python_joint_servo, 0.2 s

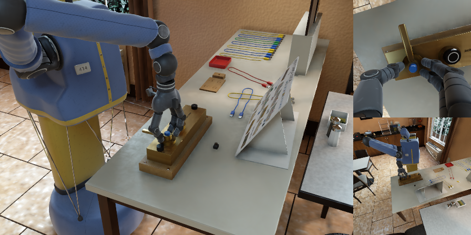R joints 129 26 -118 115 -67 27 86, 668 -77 117, -1 -1 -100, 1 100 -1, 39, tips 0 -31 177, 15 32 178, -15 31 178. Torso joints 487. Base. Camera 1393 -814 816, -58 63 -52, 74 67 -1
arm.servo_j([2.244, 0.453, -2.064, 2.010, -1.170, 0.475, 1.507])
arm.gripper.move(0.039)
arm.move_thumb(0.000, -0.031, 0.177)
arm.move_index(0.015, 0.032, 0.178)
arm.move_middle(-0.015, 0.031, 0.178)
torso.move(0.487)
base.move(0.000, 0.000, 0.000)

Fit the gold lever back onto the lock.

arm.servo_j([2.261, 0.454, -2.054, 2.003, -1.185, 0.500, 1.494])
arm.gripper.move(0.040)
arm.move_index(0.015, 0.031, 0.178)
